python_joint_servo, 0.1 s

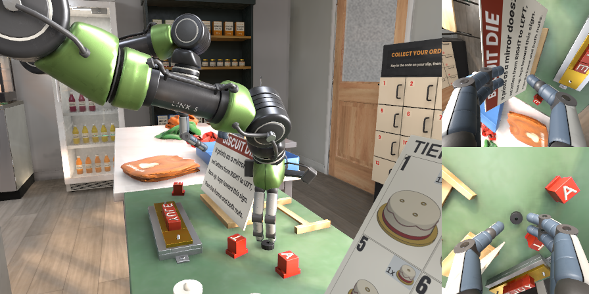R joints -17 9 64 39 -51 112, 502 -36 41, 0 0 -100, -41 -91 0, 38, tips 0 -28 146, 12 27 146, -12 27 147. L joints -16 -11 112 8 -110 36, 416 145 186, 45 13 -89, -84 -27 -46, 38, tips 0 28 146, 12 -27 147, -12 -27 147. Torso joints 803. Base. Camera 344 -605 328, 12 97 -21, 99 -12 -2
right.servo_j([-0.297, 0.152, 1.123, 0.673, -0.892, 1.963])
right.gripper.move(0.038)
right.move_thumb(0.000, -0.028, 0.146)
right.move_index(0.012, 0.027, 0.146)
right.move_middle(-0.012, 0.027, 0.147)
left.servo_j([-0.284, -0.200, 1.957, 0.139, -1.925, 0.626])
left.gripper.move(0.038)
left.move_thumb(0.000, 0.028, 0.146)
left.move_index(0.012, -0.027, 0.147)
left.move_middle(-0.012, -0.027, 0.147)
torso.move(0.803)
base.move(0.000, 0.000, 0.000)

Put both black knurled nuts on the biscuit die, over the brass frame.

right.move_thumb(0.000, -0.028, 0.145)
right.move_middle(-0.012, 0.027, 0.146)
left.servo_j([-0.271, -0.142, 1.934, 0.176, -1.926, 0.862])
